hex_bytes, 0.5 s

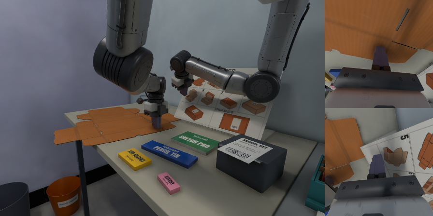R 107 114 833, 15 85 51, 81 -41 43, 0. L -24 240 693, 1 100 1, 77 -1 64, 0. Base. Camera 260, 0 23 97, 100 -1 0

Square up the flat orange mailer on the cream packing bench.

8F49DF8E056D71D4F0FFF800800800800800800FFF800800800
